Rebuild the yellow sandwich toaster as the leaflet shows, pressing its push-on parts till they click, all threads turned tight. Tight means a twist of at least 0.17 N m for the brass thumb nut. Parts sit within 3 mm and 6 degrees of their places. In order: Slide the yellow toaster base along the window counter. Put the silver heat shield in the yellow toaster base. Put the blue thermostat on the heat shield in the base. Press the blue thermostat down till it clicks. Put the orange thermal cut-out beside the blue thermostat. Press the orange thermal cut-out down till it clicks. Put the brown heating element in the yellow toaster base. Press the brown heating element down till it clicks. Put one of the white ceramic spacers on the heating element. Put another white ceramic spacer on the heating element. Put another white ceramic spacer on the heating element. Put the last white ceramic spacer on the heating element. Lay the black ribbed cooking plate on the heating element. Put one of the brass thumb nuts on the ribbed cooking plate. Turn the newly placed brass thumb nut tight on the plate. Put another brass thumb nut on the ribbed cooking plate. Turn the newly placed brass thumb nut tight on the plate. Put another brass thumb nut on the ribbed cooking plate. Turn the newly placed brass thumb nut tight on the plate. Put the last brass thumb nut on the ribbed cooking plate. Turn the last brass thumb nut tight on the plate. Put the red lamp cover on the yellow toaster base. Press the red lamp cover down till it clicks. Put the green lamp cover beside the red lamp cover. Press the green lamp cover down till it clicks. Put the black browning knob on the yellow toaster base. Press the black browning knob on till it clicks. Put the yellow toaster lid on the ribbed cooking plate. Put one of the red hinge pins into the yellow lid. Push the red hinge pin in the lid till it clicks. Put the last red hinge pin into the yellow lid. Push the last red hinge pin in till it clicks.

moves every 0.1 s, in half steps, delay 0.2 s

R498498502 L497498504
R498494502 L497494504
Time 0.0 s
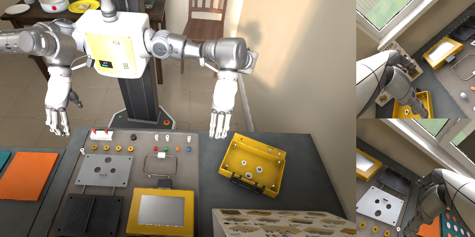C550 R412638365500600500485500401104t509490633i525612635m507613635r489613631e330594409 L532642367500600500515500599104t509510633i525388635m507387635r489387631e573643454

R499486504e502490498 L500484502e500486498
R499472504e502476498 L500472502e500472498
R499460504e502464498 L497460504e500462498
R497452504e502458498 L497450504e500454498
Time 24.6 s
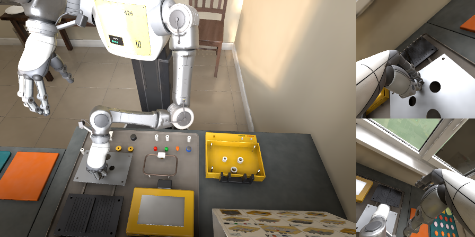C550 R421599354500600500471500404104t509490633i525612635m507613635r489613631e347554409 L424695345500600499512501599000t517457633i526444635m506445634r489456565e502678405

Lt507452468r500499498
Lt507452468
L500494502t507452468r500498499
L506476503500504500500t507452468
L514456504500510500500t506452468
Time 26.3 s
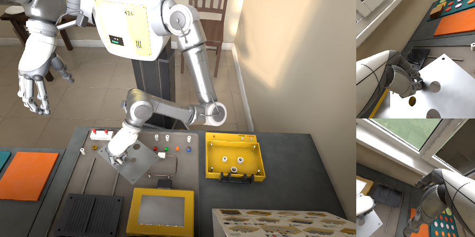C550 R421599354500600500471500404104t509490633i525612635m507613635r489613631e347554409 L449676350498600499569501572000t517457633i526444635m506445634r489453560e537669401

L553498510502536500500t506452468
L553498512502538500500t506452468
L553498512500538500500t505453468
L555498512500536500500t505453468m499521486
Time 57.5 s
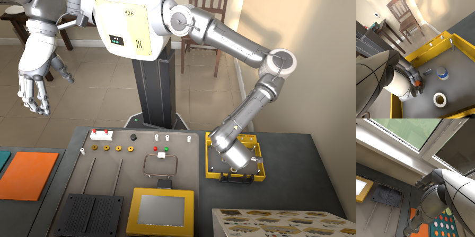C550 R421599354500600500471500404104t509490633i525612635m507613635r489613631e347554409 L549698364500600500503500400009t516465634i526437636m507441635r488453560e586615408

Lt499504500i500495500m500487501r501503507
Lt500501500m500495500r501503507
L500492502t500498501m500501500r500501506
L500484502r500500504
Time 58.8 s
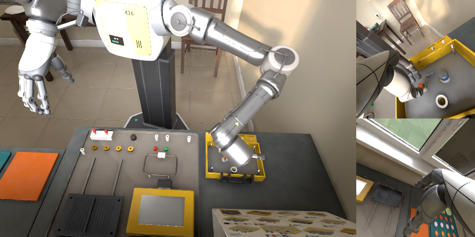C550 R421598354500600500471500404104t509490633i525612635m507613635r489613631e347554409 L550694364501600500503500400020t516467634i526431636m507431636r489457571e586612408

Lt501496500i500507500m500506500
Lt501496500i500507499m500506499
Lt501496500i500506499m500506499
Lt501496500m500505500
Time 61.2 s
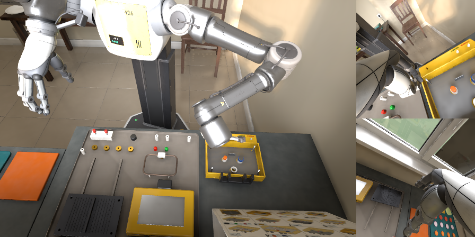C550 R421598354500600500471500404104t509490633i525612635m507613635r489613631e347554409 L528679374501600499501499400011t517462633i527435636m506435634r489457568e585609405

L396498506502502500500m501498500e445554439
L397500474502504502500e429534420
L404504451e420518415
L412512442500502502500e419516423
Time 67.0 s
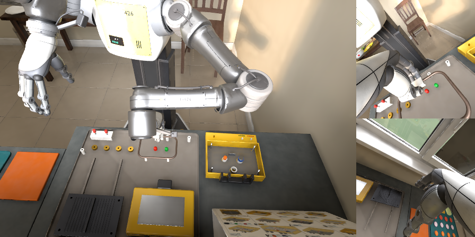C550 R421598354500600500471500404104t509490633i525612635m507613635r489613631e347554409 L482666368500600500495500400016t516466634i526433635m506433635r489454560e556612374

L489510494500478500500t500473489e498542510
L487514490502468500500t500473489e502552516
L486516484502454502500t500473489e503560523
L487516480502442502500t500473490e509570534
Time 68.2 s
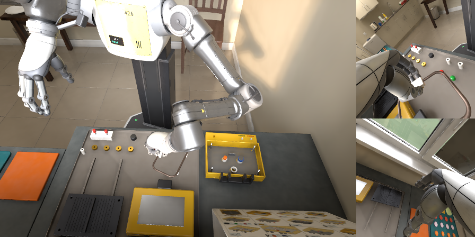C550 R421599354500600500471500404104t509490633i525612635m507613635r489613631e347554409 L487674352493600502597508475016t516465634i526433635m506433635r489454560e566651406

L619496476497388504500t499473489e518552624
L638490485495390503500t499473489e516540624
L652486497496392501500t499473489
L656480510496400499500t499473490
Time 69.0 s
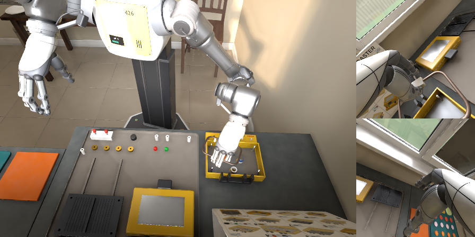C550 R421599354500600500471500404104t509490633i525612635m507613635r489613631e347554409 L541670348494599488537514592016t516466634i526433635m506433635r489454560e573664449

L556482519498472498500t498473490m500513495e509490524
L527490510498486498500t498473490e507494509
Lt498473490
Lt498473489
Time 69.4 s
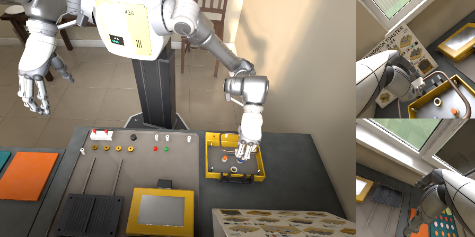C550 R421598354500600500471500404104t509490633i525612635m507613635r489613631e347554409 L557666352498599485510515598016t516466634i526433635m507433635r489454560e576662460

L498494502500500498500t498473489
Lt498473489
L497504504t498473489
L497524504t498473490
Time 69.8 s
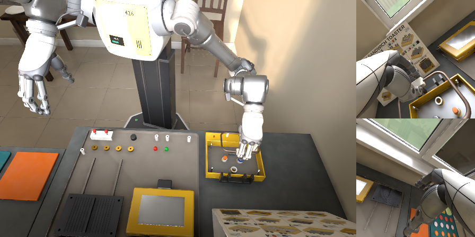C550 R421599354500600500471500404104t509490633i525612635m507613635r489613631e347554409 L557666352499599485509515598016t516466634i526433635m507433635r489454560e576661460

L497546504t498473490
L498566502t498473490
L498576502t498473490
L499582504t498473489
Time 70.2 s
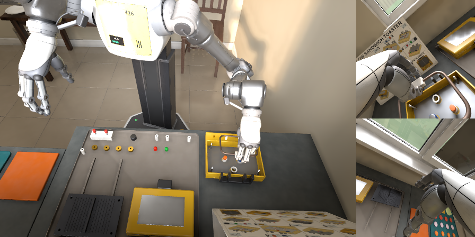C550 R421598354500600500471500404104t509490633i525612635m507613635r489613631e347554409 L557673352499599485509515598016t516466634i526433635m507433635r489454560e574664462

L499574504t498473489
L499558504t498473489
L497536504t498473490
L497516504500500498500t498473490m499513494
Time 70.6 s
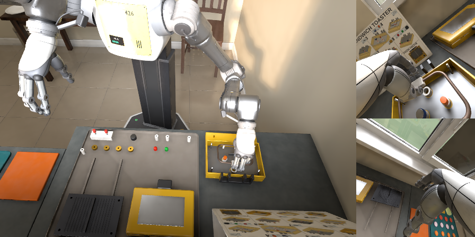C550 R421598354500600500471500404104t509490633i525612635m507613635r489613631e347554409 L557690352499599485509515599016t516466634i526433635m507433635r489454560e567669468

Lt498473490
Lt498473490
Lt498473489
Lt498473489
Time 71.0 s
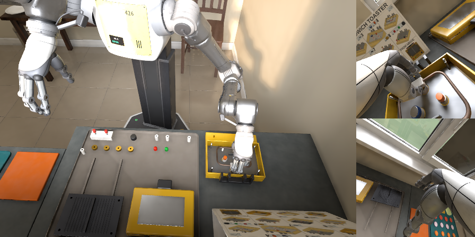C550 R421599354500600500471500404104t509490633i525612635m507613635r489613631e347554409 L557694352500599485509515599016t516466634i526433635m507433635r489454560e565671469

Lt498473489
L500496500t498473489
L502498498498496500500t498473490
L502500498498494498500t498473490
L500500500500496498500t498473490
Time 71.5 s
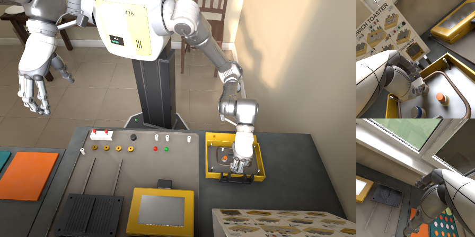C550 R421598354500600500471500404104t509490633i525612635m507613635r489613631e347554409 L557694352500599485509515599016t516466634i526433635m507433635r489454560e565671469

L500498502t498473489
Lt498473489
Lt498473489
Lt498473490
L500500502t498473490
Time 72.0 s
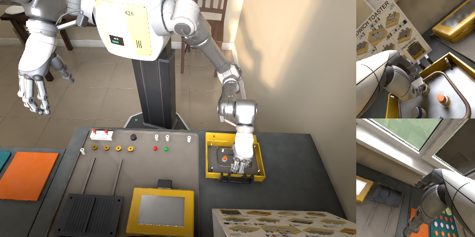C550 R421599354500600500471500404104t509490633i525612635m507613635r489613631e347554409 L558694352501599485506515599016t516466634i526433635m507433635r489454560e564672468

L500502502t498473490
L498504502t498473489
L497502504t498473489
L499502504t498473489
L499502504t498473490
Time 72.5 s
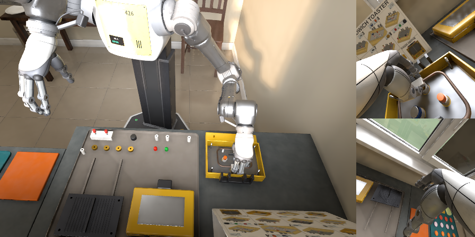C550 R421599354500600500471500404104t509490633i525612635m507613635r489613631e347554409 L558695352501599485506515599016t516466634i526433635m507433635r489454560e564672468

L499500504t498473490
L499500506t497474490
L499500508t497474490
L499500506502500500500t497474490
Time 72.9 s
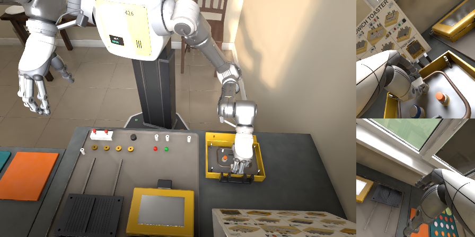C550 R421598354500600500471500404104t509490633i525612635m507613635r489613631e347554409 L558696352501599485506515599016t516465634i526433635m508433635r489454560e563672469

L498502500510500500500t497474490
L498502498514500500500t497474490
Lt497474490
Lt497474490
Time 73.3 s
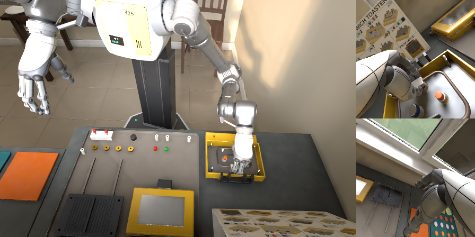C550 R421599354500600500471500404104t509490633i525612635m507613635r489613631e347554409 L558696352501599488506512599016t516465634i526433635m508433635r489454560e564672468

Lt497474490
Lt497474490
L500500502t497474490
L500494502500500500500t497474490
L500490502498500500500t497474490e494504497
L500490502494500499500t497474490
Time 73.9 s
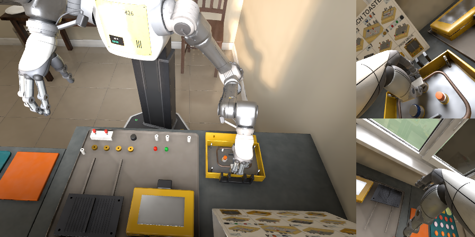C550 R421599354500600500471500404104t509490633i525612635m507613635r489613631e347554409 L558696352501600491506509599016t516465634i526433635m508433635r489454560e565671466

L498494500492500501500t497474490
L498496500492500501500t497474490
L500498500492500499500t497474490
L500502502t497474490
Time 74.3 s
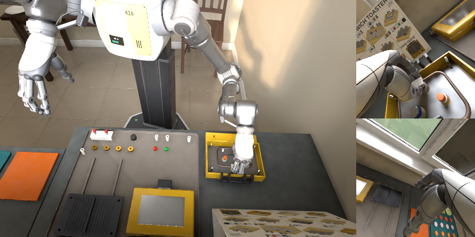C550 R421598354500600500471500404104t509490633i525612635m507613635r489613631e347554409 L558695352500599487506513599016t516465634i526433635m508433635r489454560e564672467

L500504502t497474490
Lt497474490
L499502504t497474490
L499504506t497474490
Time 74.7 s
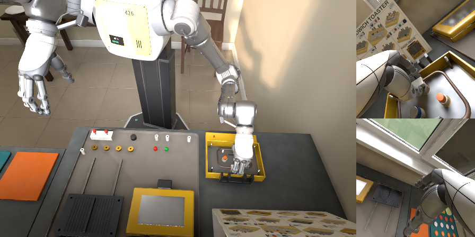C550 R421598354500600500471500404104t509490633i525612635m507613635r489613631e347554409 L558696351501599484506516599016t516465634i526433635m508433635r489454560e562673469

Lt497474490
L501502508t497474490
L499504506504500501500t497474490
L498506500510500500500t497474490
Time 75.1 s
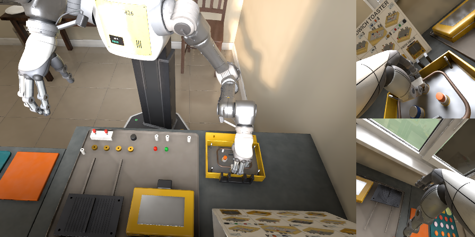C550 R421599354500600500471500404104t509490633i525612635m507613635r489613631e347554409 L558696352501599484506516599016t516465634i526433635m508433635r489454560e562673469

L501504496512500500500t497474491
L500504498508500499500t497474490
Lt497473490
Lt497473490
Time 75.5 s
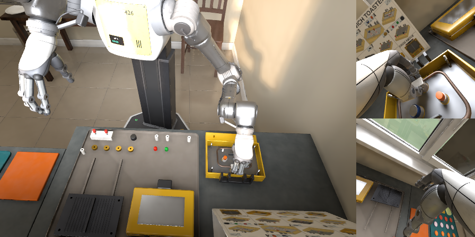C550 R421598354500600500471500404104t509490633i525612635m507613635r489613631e347554409 L558696352501599490506510599016t516466634i526434635m508434635r489454560e564672467

Lt497473490
L500502502t497473490
L500494502t497473490
L500490502498500500500t497473490
L500490500494500499500t497473490
L498494500494500499500t497473490
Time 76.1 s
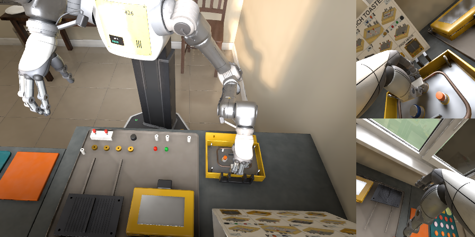C550 R421599354500600500471500404104t509490633i525612635m507613635r489613631e347554409 L558696352501600490506510599016t516466634i526434635m508434635r489454560e565672466

L498496500494500501500t497473490
L498498502494500501500t497473490
L500502502t497473490
L500502502t497473490
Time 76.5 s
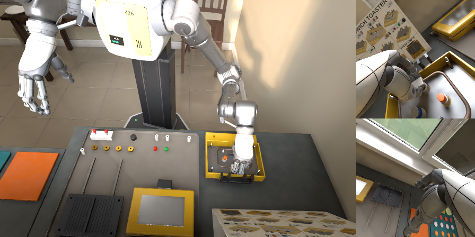C550 R421598354500600500471500404104t509490633i525612635m507613635r489613631e347554409 L558695351501599486506514599016t516466634i526434635m508433635r489454560e563672467

L500502502t497473490
L499504504t497473490
Lt497473490
L499504506t497473490
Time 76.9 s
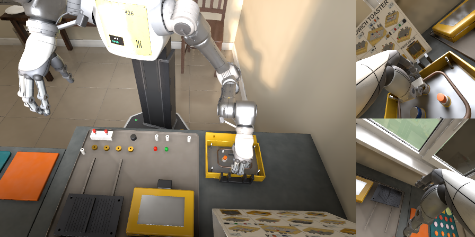C550 R421598354500600500471500404104t509490633i525612635m507613635r489613631e347554409 L558696351501599485506515599016t516466634i526434635m508433635r489454560e563673468

L499504508t497473490
L499506508504500499500t497474490
L500508502510500500500t497474490
L501508496512500500500t497474490
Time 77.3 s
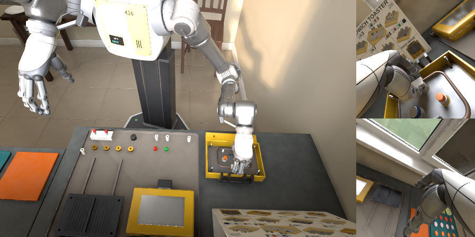C550 R421599354500600500471500404104t509490633i525612635m507613635r489613631e347554409 L558696352501599485506515599016t516466634i526433635m508433635r489454560e563673469

L500504498508500499500t497473490
L500506498t497473490
Lt497472490i498512496
Lt497472490m499511495
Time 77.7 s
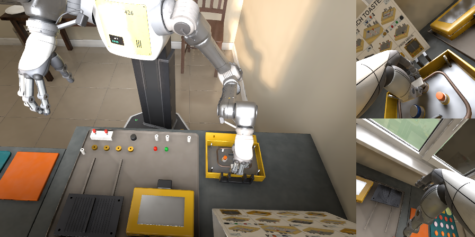C550 R421598354500600500471500404104t509490633i525612635m507613635r489613631e347554409 L558696352502600490507510599016t516467634i526434635m508435635r489454560e565672466

L500502500t497472490
L500494502500500500500t497472489
L500490500498500500500t497472489
L500492498494500501500t497472489
L500494498492500501500t497472490
L498500502t497473490
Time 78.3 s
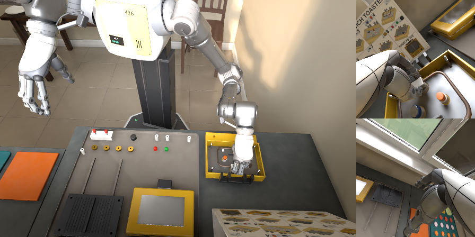C550 R421599354500600500471500404104t509490633i525612635m507613635r489613631e347554409 L558696352502599490507510599016t516466634i526434635m508434635r489454560e565672466

L498502502t497473490
L498504502t497473490
L500504502t497473490
L499504504t497473490
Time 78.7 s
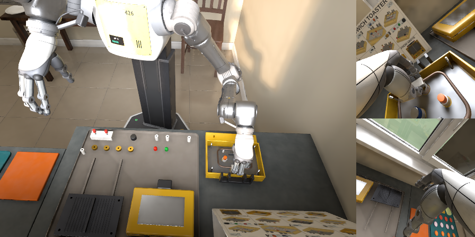C550 R421598354500600500471500404104t509490633i525612635m507613635r489613631e347554409 L558695351502599486506514599016t516466634i526434635m508434635r489454560e564672467

L499504506t497473490
L499506508t497473490
L499506506504500499500t497473490
L500508502512500500500t497474490
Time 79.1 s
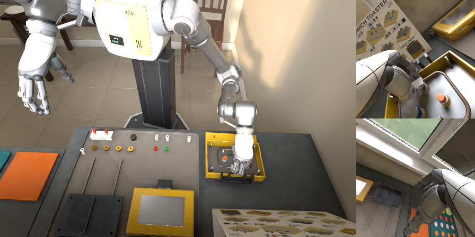C550 R421599354500600500471500404104t509490633i525612635m507613635r489613631e347554409 L558696351502599486507514599016t516466634i526434635m508433635r489454560e563672467

L500508498514500500500t497474490m498513494
L500510498t497473490
Lt497473490m499512496
Lt497473490m499511496
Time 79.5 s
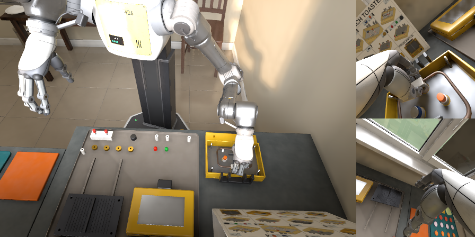C550 R421598354500600500471500404104t509490633i525612635m507613635r489613631e347554409 L558696351502600492507508599016t516467634i526434635m507435634r489454560e565671464

Lt497472490
L500506502t497472490
L500496502502500500500t497472490
L500490502500500502500t497472489
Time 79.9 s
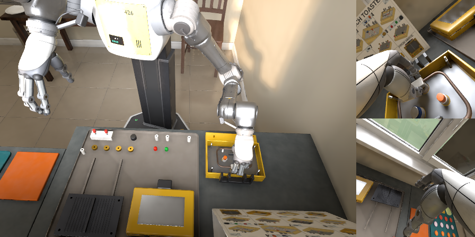C550 R421598354500600500471500404104t509490633i525612635m507613635r489613631e347554409 L558696351502600492507508599016t516467634i526434635m507435634r489454560e565671464

L500490502497500504500t497472489
L499494506495502503500t497472489
L499496506495502503500t497472489
L499498504497500504500t497472489
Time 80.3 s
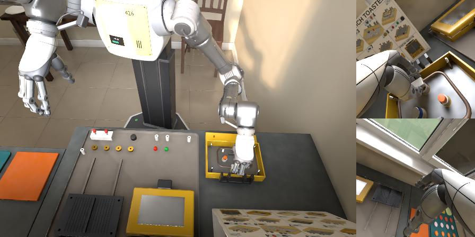C550 R421599354500600500471500404104t509490633i525612635m507613635r489613631e347554409 L558695351500600490507510599016t516466634i526434635m506434635r489454560e566671465

L500502502t497472489
L500502502t496472489
L498502502t496472489
L497502504t496472489
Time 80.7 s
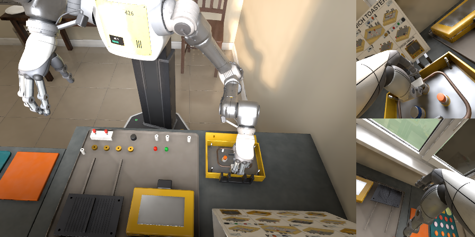C550 R421598354500600500471500404104t509490633i525612635m507613635r489613631e347554409 L558695352499599489507511599016t516466634i526434635m506434635r489454560e565671466

L499500506t496472489
L499500506t496473489
L499500508t496473489
L499500506502502500500t496473490
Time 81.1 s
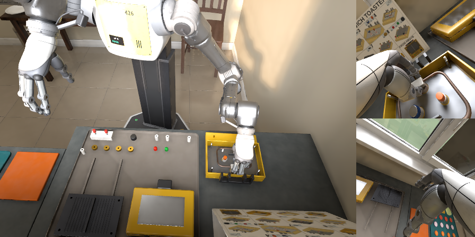C550 R421598354500600500471500404104t509490633i525612635m507613635r489613631e347554409 L558696352499599489507511599016t516466634i526434635m506434635r489454560e565671467

L500502500510502500500t496473490i498513495
L498504498514500500500t496474490
Lt496473490m500512495
L500506500t496472489
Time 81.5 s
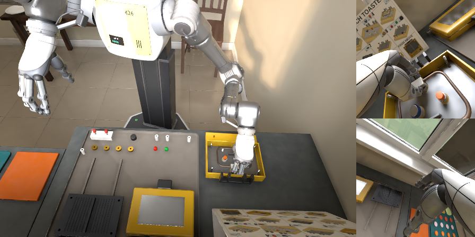C550 R421598354500600500471500404104t509490633i525612635m507613635r489613631e347554409 L558696352499600493508507599016t516466634i526434635m506434635r489454560e566670466

Lt496472490m500511496
Lt496472489
L498502502t496472489
L498494502500500500500t496472489
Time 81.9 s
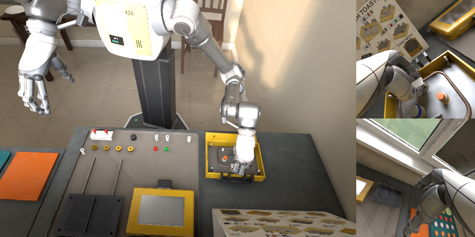C550 R421598354500600500471500404104t509490633i525612635m507613635r489613631e347554409 L558696352499600494507506600016t516467634i526434635m507434635r489454560e567670464

L500490502498500500500t496472489
L500492502496500499500t496472489
L498494502494500499500t496472489
L498496500494500499500t496472490
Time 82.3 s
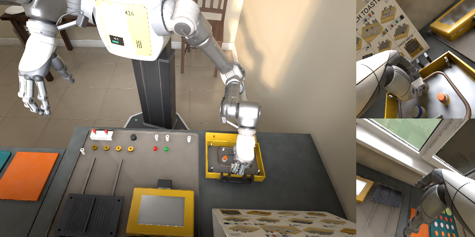C550 R421599354500600500471500404104t509490633i525612635m507613635r489613631e347554409 L558695352499600493507507599016t516466634i526434635m508434635r489454560e567670465

L498498500494500499500t496472490
L498502502t496472489
L498504502t496472489i498512496m499512495
Lt496472489
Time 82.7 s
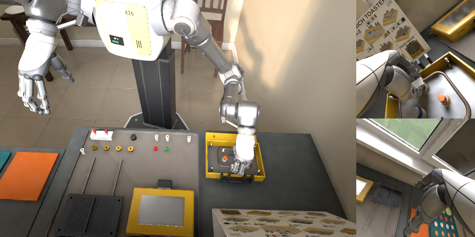C550 R421598354500600500471500404104t509490633i525612635m507613635r489613631e347554409 L558695351499599489507511599016t516466634i526434635m508434635r489454560e565671466

L499502504t496472489
Lt496472489
L499502506t496472489
L499502508t496473490
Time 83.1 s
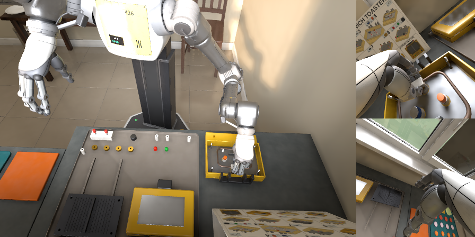C550 R421598354500600500471500404104t509490633i525612635m507613635r489613631e347554409 L558696351499599489507512599016t516466634i526434635m508434635r489454560e565671466

L499504506504502501500t495473490
L498504498510502500500t495473490
L499504496514500498500t495473490
Lt496472489m499511495
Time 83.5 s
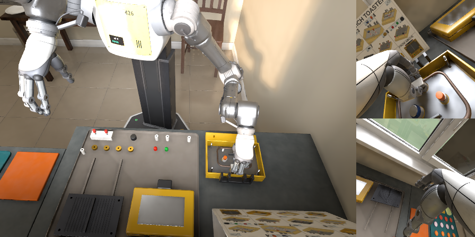C550 R421598354500600500471500404104t509490633i525612635m507613635r489613631e347554409 L558696352499600490508510599016t516466634i526434635m508434635r489454560e565671467

Lt496472489
Lt496472489
Lt496472489m499510496
L500504500t496471489
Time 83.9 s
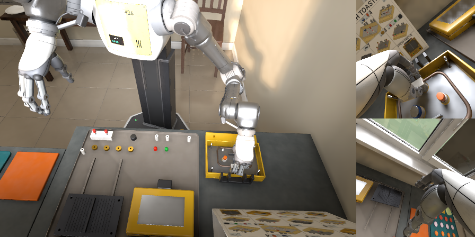C550 R421598354500600500471500404104t509490633i525612635m507613635r489613631e347554409 L558696352500600495508505600016t516467634i526434635m508435635r489454560e567670464

L500494502502500500500t496471489
L500490502498500500500t496471489
L500492502494500499500t496472489
L499494504492498499500t496472489
L497496504492498499500t496472489
